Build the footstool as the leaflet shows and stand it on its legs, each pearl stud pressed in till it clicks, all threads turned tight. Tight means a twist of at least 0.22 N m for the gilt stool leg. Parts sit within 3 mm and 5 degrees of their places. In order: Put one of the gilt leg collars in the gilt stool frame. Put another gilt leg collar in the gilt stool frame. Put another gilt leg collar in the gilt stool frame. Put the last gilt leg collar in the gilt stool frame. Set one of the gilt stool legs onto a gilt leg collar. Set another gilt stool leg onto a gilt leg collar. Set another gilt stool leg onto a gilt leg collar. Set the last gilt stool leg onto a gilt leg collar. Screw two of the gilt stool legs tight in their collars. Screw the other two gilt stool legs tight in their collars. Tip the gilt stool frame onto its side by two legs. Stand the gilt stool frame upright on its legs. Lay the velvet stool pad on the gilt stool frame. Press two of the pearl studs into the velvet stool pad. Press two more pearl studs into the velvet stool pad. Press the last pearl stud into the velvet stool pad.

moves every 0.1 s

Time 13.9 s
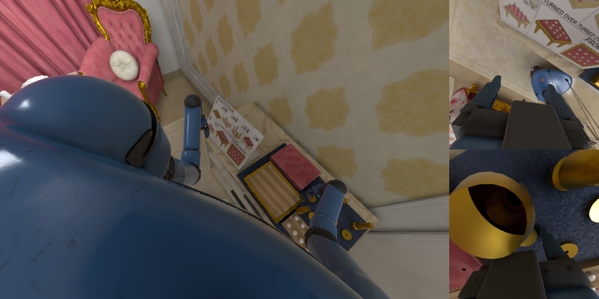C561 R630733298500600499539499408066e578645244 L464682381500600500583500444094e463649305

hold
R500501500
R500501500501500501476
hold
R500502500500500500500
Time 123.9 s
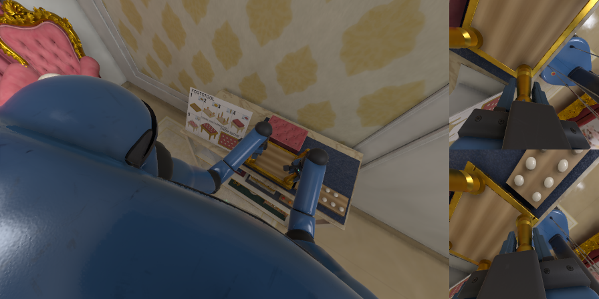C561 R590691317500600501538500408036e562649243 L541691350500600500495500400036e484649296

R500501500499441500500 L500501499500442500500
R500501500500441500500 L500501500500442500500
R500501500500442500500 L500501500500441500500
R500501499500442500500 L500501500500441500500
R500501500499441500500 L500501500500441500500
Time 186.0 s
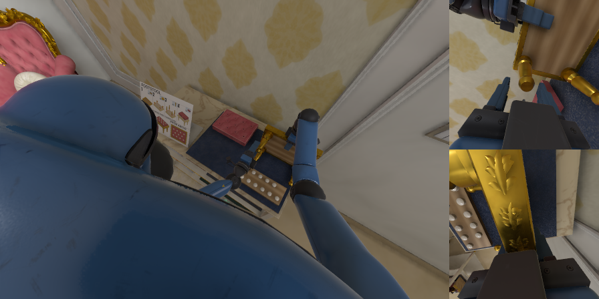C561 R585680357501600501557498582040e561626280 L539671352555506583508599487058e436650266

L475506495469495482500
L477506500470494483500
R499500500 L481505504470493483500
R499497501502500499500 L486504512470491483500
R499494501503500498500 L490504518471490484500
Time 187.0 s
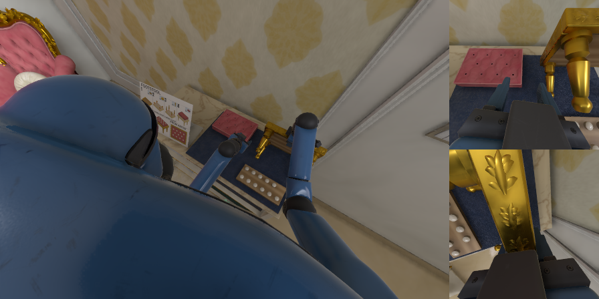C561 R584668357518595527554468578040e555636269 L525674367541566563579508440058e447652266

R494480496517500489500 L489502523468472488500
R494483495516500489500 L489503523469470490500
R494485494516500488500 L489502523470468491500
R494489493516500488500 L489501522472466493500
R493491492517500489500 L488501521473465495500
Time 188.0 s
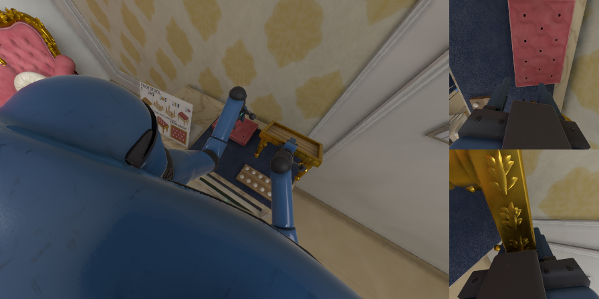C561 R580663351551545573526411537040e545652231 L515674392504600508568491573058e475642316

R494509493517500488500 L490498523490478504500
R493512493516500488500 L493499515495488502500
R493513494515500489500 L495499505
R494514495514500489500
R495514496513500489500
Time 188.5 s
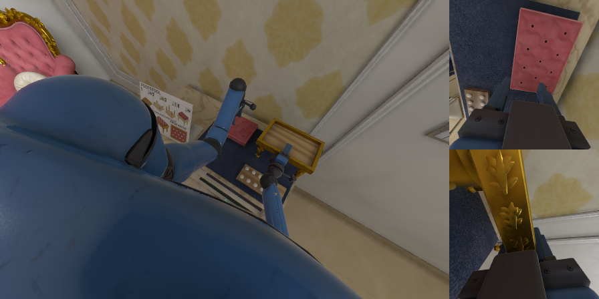C561 R578671348557512581507401509040e545653221 L513674398500600501556499583058e477636326

R495513497512499491500 L498500499
R496508499509499494500
R497505499505500496500
R498505499
R497506499503500497500
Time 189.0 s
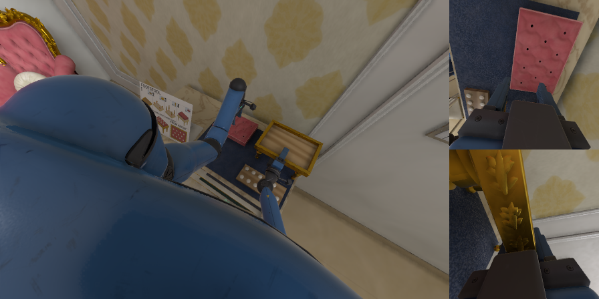C561 R578678348556502583501400501040e545653223 L513674398500600502557498582058e477636326

R498504499
R498502499
R498501499
R498503499502500499520
hold
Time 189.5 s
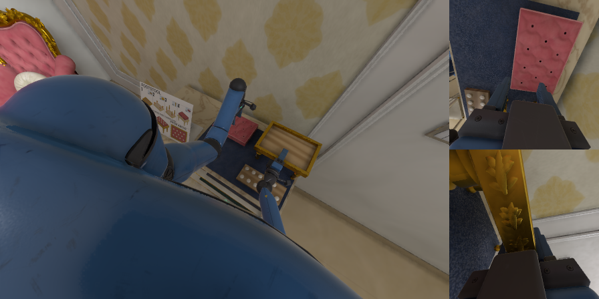C561 R578681348556500583500400500040e545653225 L513674398501600502557498582058e478636327

hold
hold
hold
hold
hold
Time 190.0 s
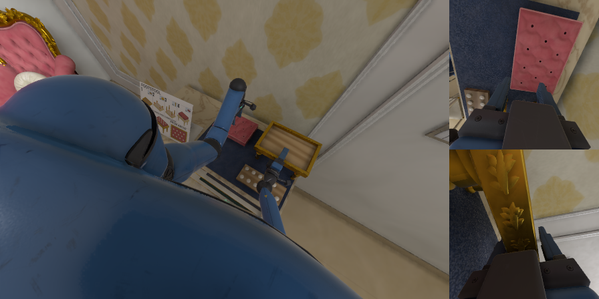C561 R578681348556499583500400499060e545653225 L513674398501600502557498582058e478636326

hold
hold
hold
R497501500 L498501501
hold
hold
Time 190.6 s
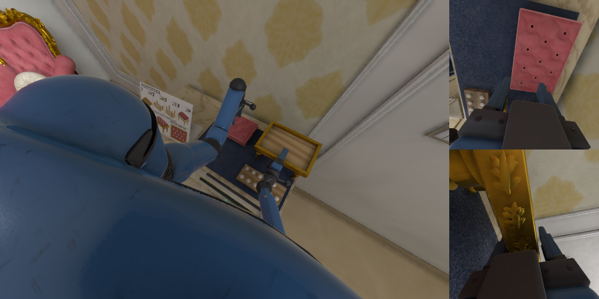C561 R578681348556499583500400498060e545653225 L513674399501600502557498582058e478636327

hold
R489499487 L499503499500500500497
R480498473 L500506498
R475497467500501501500 L501507498
R475496467501501506500 L501507498
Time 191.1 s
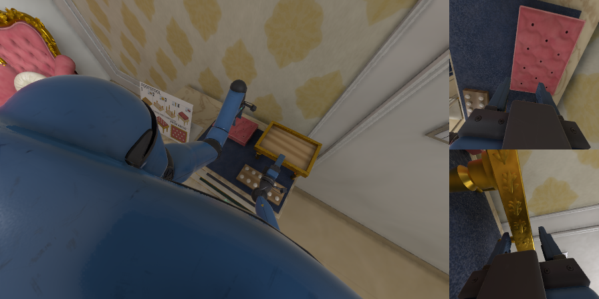C561 R570680337557500582502400499060e545653216 L514676398500600502557498582055e478636326

R482495475504502521500 L501507498
R489492485506503536496 L501507498
R493487494507506543500 L501507499500500501500
R496485498507509544500 L501508499
R498484501506512543500 L502510498
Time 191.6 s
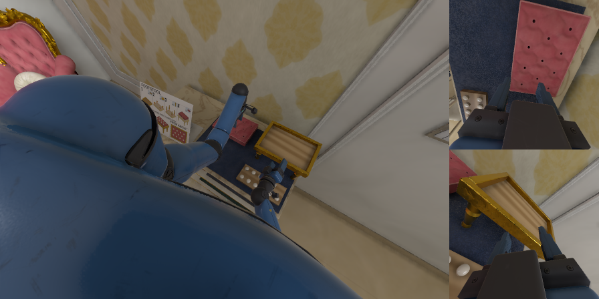C561 R566675331555528578560421486060e547653207 L515679397499600502557499582055e478636325

R500484503505515542500 L502512497
R502486506505517541500 L503513497
R505490510504520540500 L503513497
R507494513502523538500 L503513498
R508496514501525537500 L503513498500499501500
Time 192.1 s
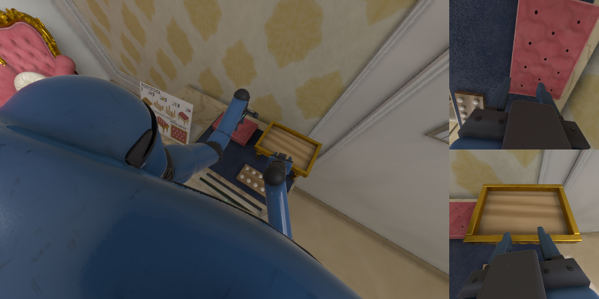C561 R569667336544565562586491449056e545653221 L518687396499600502556499583055e479637324

R509498514500527535500 L503513498
R510500514498530533500 L502512497
R510501514497533530500 L502510497
R509500514496534528500 L501508498
R509500514494536526500 L501507498
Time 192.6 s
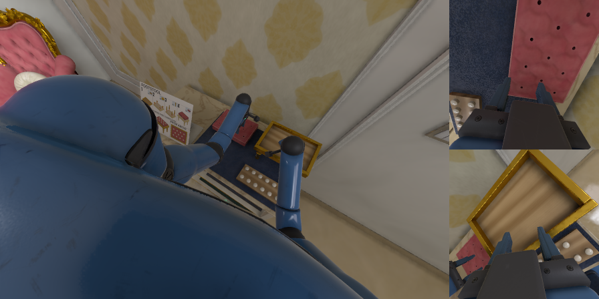C561 R576667343527589536534527410056e548648247 L520692395498600502556500583055e480637323

R509499514493537524500 L501507498
R509499513492538521500 L501507499
R510499513490539519500 L501507499
R510498513488540516500 L501507498500500500500
R508497512488537513500 L501507498
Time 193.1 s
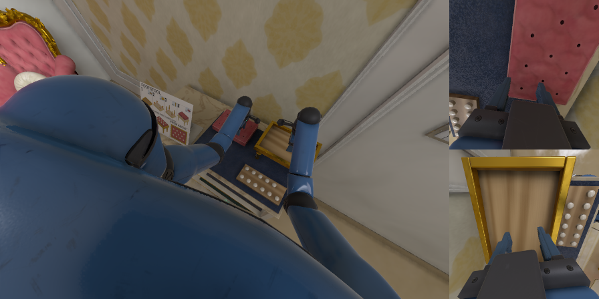C561 R582666351507600505456507411056e556634272 L521695394498600502556500583055e481637323

R504498507493523508500
R500499502
L498500499
hold
hold
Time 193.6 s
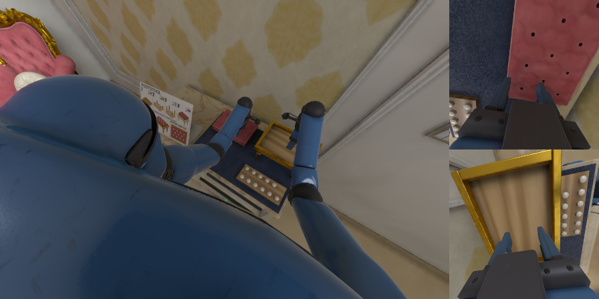C561 R583666352503600500444502417056e559628278 L521696394498600502556500583055e481637323

hold
R499501501
R499501501
hold
hold
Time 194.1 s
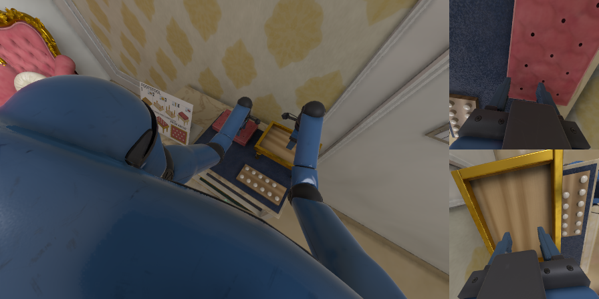C561 R583666352503600500444502417056e559628277 L521696394498600502556500583055e481637323

B500501500
B502507500
B504518500
B507532499
B510543499
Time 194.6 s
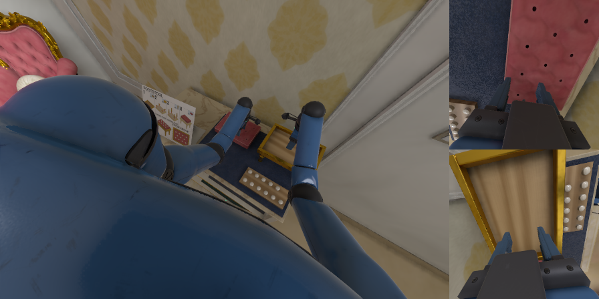C560 R582666353502600501444502417056e559628278 L520695395498600502556500583055e480637323

B512552499
B513557499
B513559499
B513558499
R505503497 B511556501
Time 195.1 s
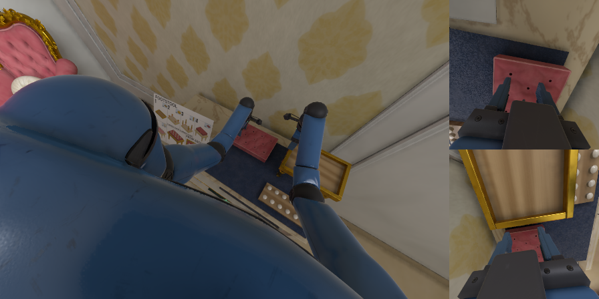C561 R589665352504600500444502417056e572629274 L528696393499600501556499583055e493637320

B510546499
B509534498
B507521498
B502508500
hold
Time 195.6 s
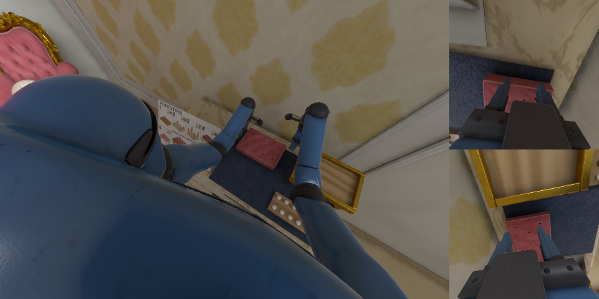C561 R588667351503600500444501417056e567628275 L527697393498600501556500583055e489637321

hold
hold
hold
hold
hold
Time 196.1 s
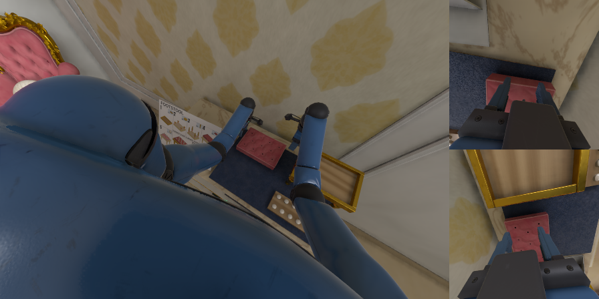C561 R588666352503600500444502417056e567629276 L527697393498600501556500583055e489637322

hold
hold
hold
R500512499
R500526500
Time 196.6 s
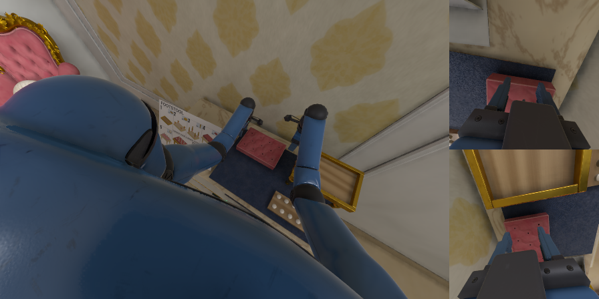C561 R588668352503600500444502417056e567629277 L527696394498600502556500583055e489637323

R501540500499500500500
R501547500
R501547499
R501541499500500501500
R500530499
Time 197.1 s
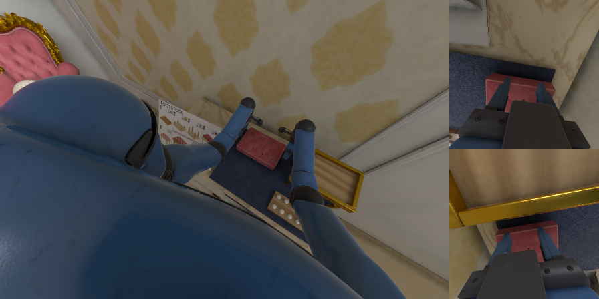C561 R589691351502600498444500417056e567630275 L527696393498600502556500583055e489637323

R500520500500500500500
R500514501
R500510501
hold
R500502500
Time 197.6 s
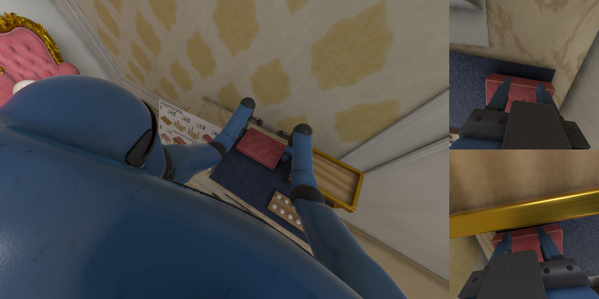C561 R589698352502600498444500417056e567629276 L527697393498600502556500583055e489637323

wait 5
R501501500
hold
R501501500
hold
hold
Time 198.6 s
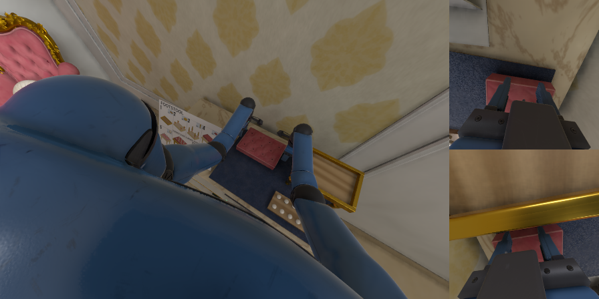C561 R589698352502600498444500417056e568629276 L527696393498600502556500583055e489637323

R500509500500500499500 L499509499
R500517499 L499517498501500501500
R500519500499500499500 L499522498501499502500
R501517500 L500522500
R500515500500499499500 L500519500501500501500
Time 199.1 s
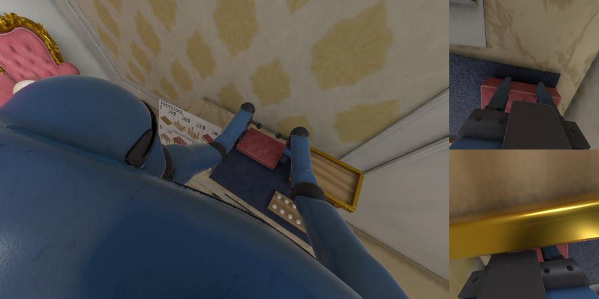C561 R589705351503600497444500417056e568627278 L527705393496600502555500583055e489637323

R500513500 L500514500
R498508502502500502500 L502507498499500498500
R496503504503500504500 L505502497497500495500
R494501504502500503500 L505501496
R495501503 L505501497
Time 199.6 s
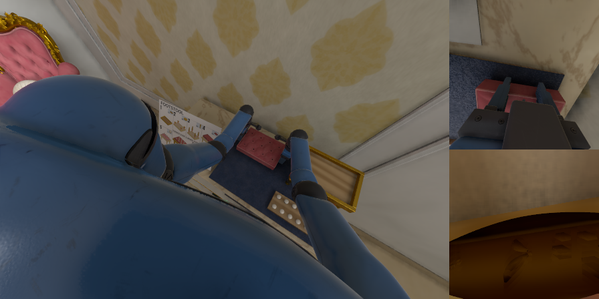C561 R588708352501600500445500417056e568627279 L528708392500600500555500583055e489636323

R495501503 L505501496
hold
hold
R494499504 L505499497
R494493504e499491501 L505493497e501492499
R495483504e499483500 L506483497e501483499
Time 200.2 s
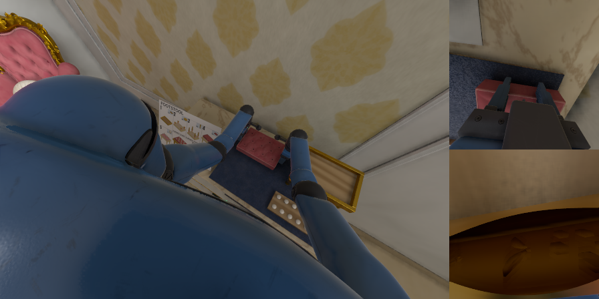C561 R588709352501600499444500417056e568627278 L528708392499600501555500583055e489636323

R495475504e499480499 L506476496e501479498
R494473503e498481498 L505474496e500480498
R494475503e498481499 L505476496e500480498
R494480504e499479501 L505481496e501480499
R494487504e499477503 L505488497e501480500
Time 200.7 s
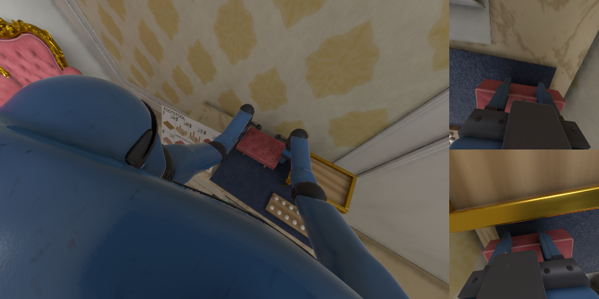C561 R588707352501600499444500417056e568626278 L528706392499600501555500583055e489635323

Re499486503
hold
R495499504
hold
hold
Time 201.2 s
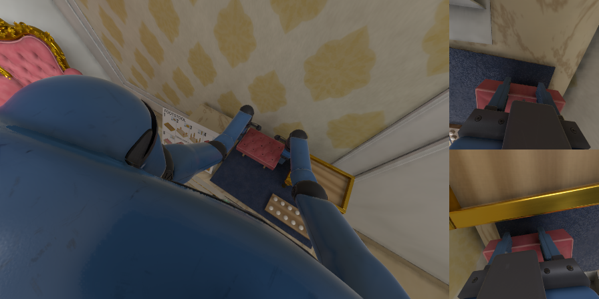C561 R588709352501600499444500417056e568626279 L528708392499600501555500583055e489636323

R494489503 L505490496
R495478504 L505479496
R496464503 L506465495
R498454500 L509455493
R506453493 L517454486
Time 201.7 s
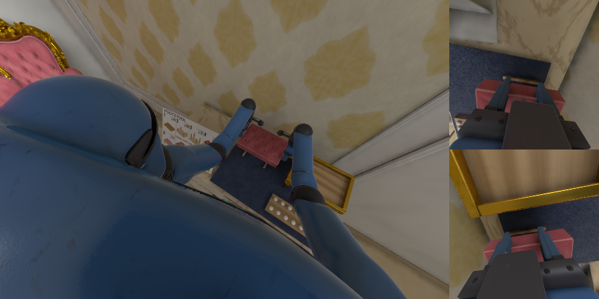C561 R589695351501600499444500417056e568630274 L529694391499600501555500583055e489637321

R515458484 L526459477
R525472475 L536472469
R533485470 L544486463
R536495467 L547495461
R535499467 L547498460
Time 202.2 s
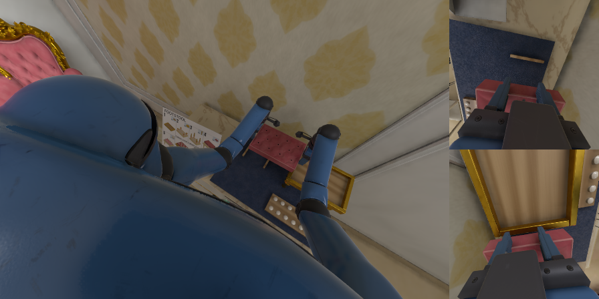C561 R606682337501600500445501417056e573637265 L545682377498600501555500583055e496638316

R535500466 L546499460499501498500
R534500467 L546500460
R535500467500500501500 L546500460
R535500467 L546499460
R532500470 L543499463
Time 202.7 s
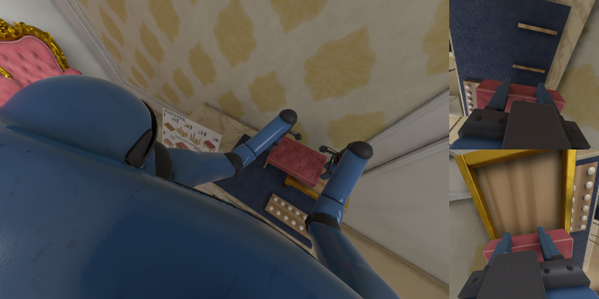C561 R628682317501600500444501417056e580640254 L568682358498600500555501583056e506636309

R527500474 L538499467
R518501482 L529499475
R509500490 L520498484
R501500497 L512498491
hold
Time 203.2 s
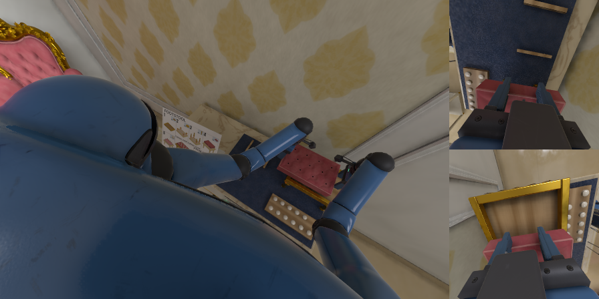C561 R639683308501600500444501417056e584640251 L579682348498600500556501583056e511633306

hold
hold
hold
R506500496 L516499489
R517500489501500502500 L528499482
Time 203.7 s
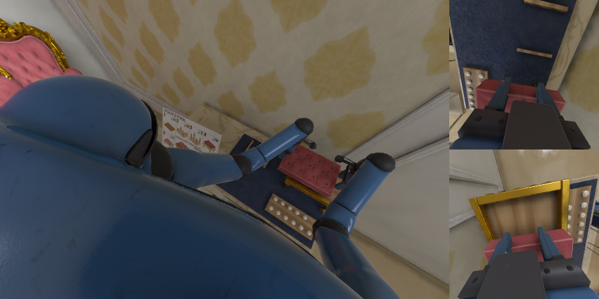C561 R641683306502600500444501417056e585640250 L581683347499600500556501583056e513633306

R524501485503500502500 L535497478502501498500
R525503483504500502500 L537496477504501498500
R522505484504501501500 L534497478504501498500
R517505488503501501500 L528498482503501497500
R507507495 L518502488
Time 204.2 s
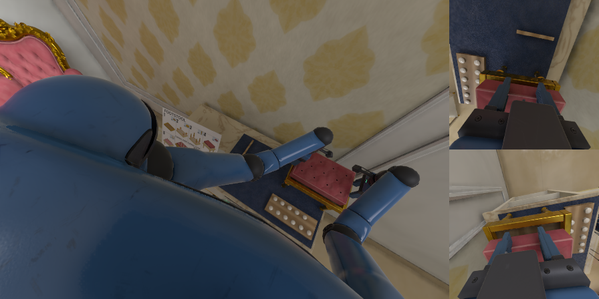C561 R655684297502600505443505418056e591639246 L595682338498600506556496583056e522626303

R499508500 L510506493
R495505501 L506504494
R496502499 L506500492
R496501498501500502500 L507499491
R496501498 L507499491
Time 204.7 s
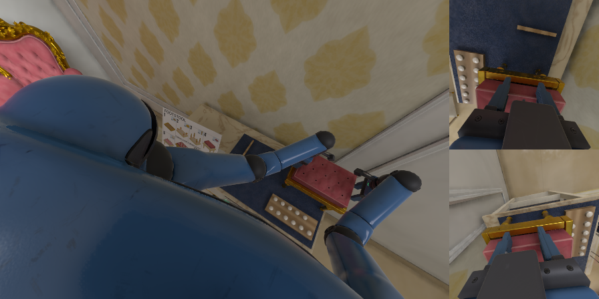C561 R657687295502600505444505418056e592639245 L597685335499600506556496583056e524625301

R496501501499500502500 L507501493498501498500
R495503502497500502500 L506505495496501499500
R495504503496500501500 L505507496496500499500
R494505504497500501500 L505508496496500498500
R494507504 L505507497
